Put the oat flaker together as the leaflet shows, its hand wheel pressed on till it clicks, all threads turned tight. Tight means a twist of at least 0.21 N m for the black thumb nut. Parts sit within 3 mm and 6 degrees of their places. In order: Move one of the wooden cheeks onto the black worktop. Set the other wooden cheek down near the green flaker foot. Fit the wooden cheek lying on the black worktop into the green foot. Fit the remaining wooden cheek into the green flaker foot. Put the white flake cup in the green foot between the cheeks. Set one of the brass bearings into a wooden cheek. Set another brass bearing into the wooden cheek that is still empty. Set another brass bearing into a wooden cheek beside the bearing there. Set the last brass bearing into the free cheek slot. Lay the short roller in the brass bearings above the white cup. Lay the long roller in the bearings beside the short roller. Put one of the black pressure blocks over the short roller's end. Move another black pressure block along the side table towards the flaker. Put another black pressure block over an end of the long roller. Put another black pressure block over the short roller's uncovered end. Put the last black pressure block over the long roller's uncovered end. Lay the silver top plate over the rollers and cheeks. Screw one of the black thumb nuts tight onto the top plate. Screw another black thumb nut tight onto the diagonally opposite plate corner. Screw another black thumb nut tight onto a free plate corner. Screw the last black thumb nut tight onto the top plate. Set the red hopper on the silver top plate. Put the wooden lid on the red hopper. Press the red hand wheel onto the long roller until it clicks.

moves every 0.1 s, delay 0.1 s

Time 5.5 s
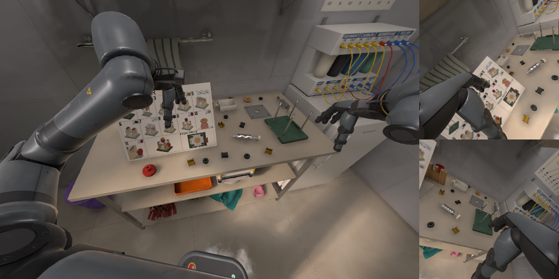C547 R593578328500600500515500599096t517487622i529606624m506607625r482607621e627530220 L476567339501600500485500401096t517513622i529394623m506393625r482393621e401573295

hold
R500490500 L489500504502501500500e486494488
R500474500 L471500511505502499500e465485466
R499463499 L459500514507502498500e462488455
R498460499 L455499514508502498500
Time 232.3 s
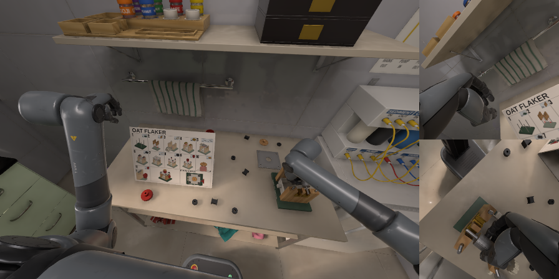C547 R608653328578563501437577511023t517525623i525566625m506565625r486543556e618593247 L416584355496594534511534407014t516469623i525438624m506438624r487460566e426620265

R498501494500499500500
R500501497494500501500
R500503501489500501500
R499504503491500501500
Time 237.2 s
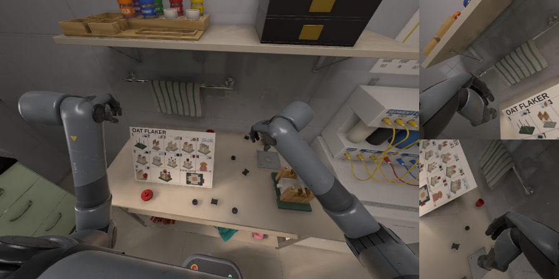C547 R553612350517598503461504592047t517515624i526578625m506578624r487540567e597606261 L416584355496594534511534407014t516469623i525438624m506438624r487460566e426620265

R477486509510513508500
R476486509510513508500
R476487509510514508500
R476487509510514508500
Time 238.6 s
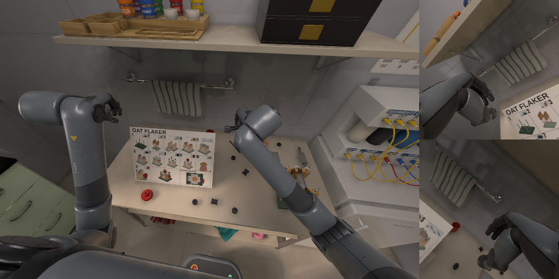C547 R533601358500597526501474597047t517515624i526578625m506578624r487540567e583611265 L416584355496594534511534407014t516469623i525438624m506438624r487460566e426620265

hold
hold
hold
B500500503
B500500511
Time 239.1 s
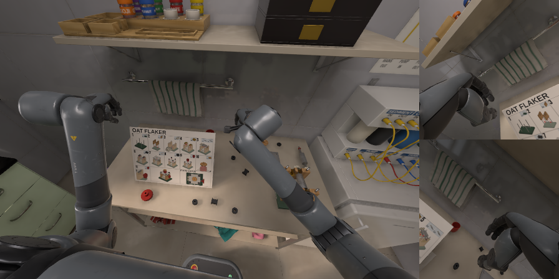C547 R533602358500597526501474597047t517515624i526578625m506578624r487540567e583612265 L416584355496594534511534407014t516469623i525438624m506438624r487460566e426620265

B500500524
L498500499 B500500537
R498499500 B500500549
R497499500 B500500558
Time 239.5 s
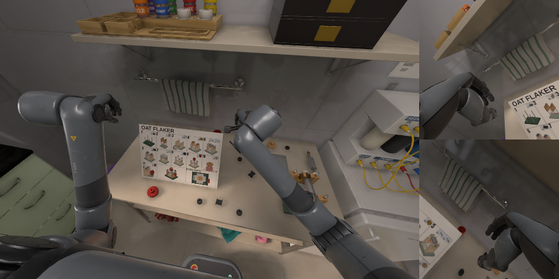C547 R533602358500597526501474597047t517515624i526578625m506578624r487540567e582612265 L416584355496594534511534407014t516469623i525438624m506438624r487460566e426620264

B500500565
L499500499 B500500571
R500500500 B500500576
B500500579
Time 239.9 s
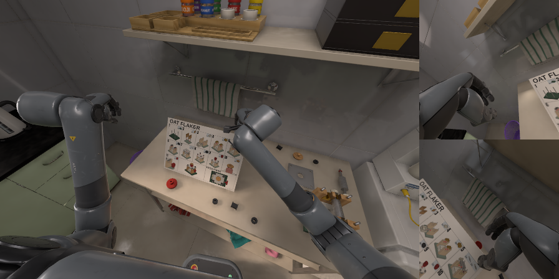C547 R533602358500597526501474597047t517515624i526578625m506578624r487540567e582611265 L416584354496594534511534407014t516469623i525438624m506438624r487460566e426620264

B500500579
B500500577
B500500572
B500500567
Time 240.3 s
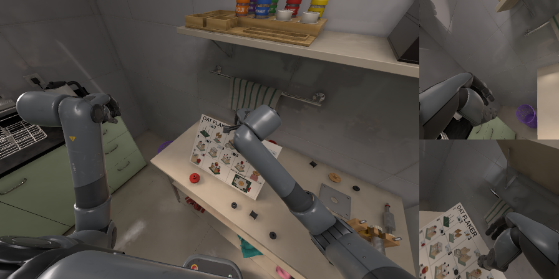C547 R533602358500597526501474597047t517515624i526578625m506578624r487540567e583611265 L416584354496594534511534407014t516469623i525438624m506438624r487460566e426620264

B500500560
L501499500 B500500550
B500500539
R502500499 B500500527
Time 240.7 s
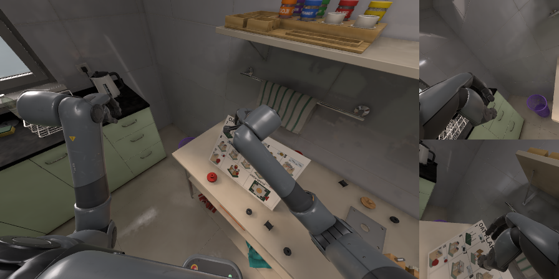C547 R533601358500597526501474597047t517515624i526578625m506578624r487540567e583611265 L416584355496594534511534407014t516469623i525438624m506438624r487460566e426620265

L502500500 B500500514
R503500499 L503500501
R502500500
hold
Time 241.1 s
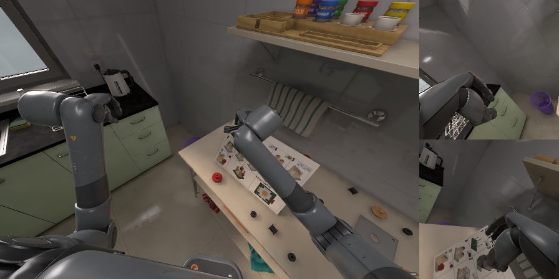C547 R533601358500597526501474597047t517515624i526578625m506578624r487540567e583612265 L416584355496594534511534407014t516469623i525438624m506438624r487460566e426620265

hold
hold
hold
R500503500 L500502500
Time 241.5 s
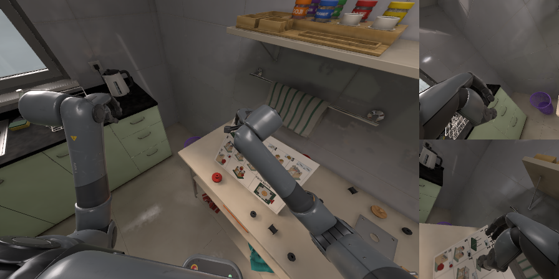C547 R533601358500597526501474597047t517515624i526578625m506578624r487540567e583612265 L416584355496594534511534407014t516469623i525438624m506438624r487460566e426620265

R501508500e500508500 L501507500e500508500
R501514500e500515501 L501514500e500515501
R500519500e500520501 L500519500e500520501
R499523500e500522499 L499523500e501522498
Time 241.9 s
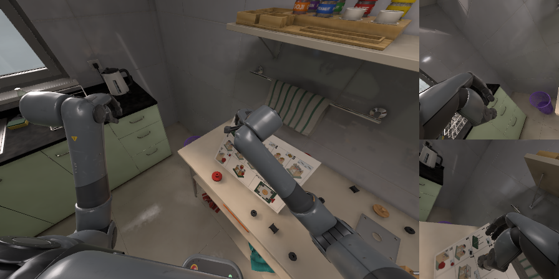C547 R533602358500597526501474597047t517515624i526578625m506578624r487540567e583612265 L416585355496594534511534407014t516469623i525438624m506438624r487460566e426620265

R500526500e500523497 L499527500e501523495
R501523500e500521498 L500523500e501522497
R500521499e500520500 L501520500e500520500
R500520500e500520500 L501519500e500520500
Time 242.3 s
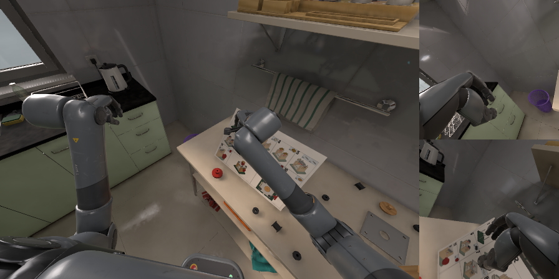C547 R533603358500597526501474597047t517515624i526578625m506578624r487540567e583612264 L416586355496594534511534407014t516469623i525438624m506438624r487460566e426620263

R500519500e500520501 L500519500e500520500
R500519500e500520501 L500520500e500520500
R500520500e500520500 L500520500e500521500
R501520500e500520500 L500519499e500520501
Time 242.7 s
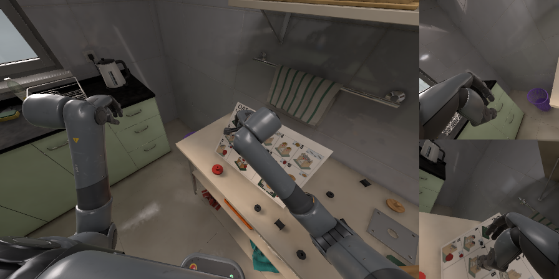C547 R533603358500597526501474597047t517515624i526578625m506578624r487540567e583612264 L416586355496594534511534407014t516469623i525438624m506438624r487460566e427620263

R501520500e500520500 L500519500e500520501
R500519500e500520500 L500520500e500520500
R500519500e500520501 L500520500e499520500
R500519499e500520501 L500520500e499520501
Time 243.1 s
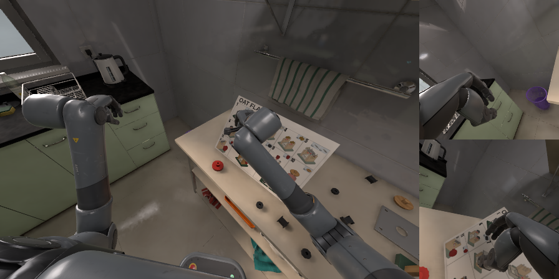C547 R533603358500597526501474597047t517515624i526578625m506578624r487540567e583612264 L416586355496594534511534407014t516469623i525438624m506438624r487460566e426620263

R500521499e500521500 L500520500e500521501
R500521500e500521500 L500521500e500521500
R500520500e500520501 L500520500e500521501
R500516500e499519503 L500516500e499519504
